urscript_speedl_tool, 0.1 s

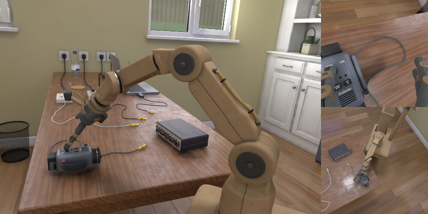R -243 300 679, -61 74 28, 2 -34 94, 106, tips 0 -63 122, 10 62 123, -10 62 123. Camera 402, 2 30 96, 100 -6 0

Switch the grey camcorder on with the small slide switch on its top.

speedl(in_tool([-0.018, -0.007, 0.019, 0.00, 0.00, 0.00]), a=5)
rq_move(0)
set_thumb([0.000, 0.000, 0.000])
set_index([0.000, 0.000, 0.000])
set_middle([0.000, 0.000, 0.000])
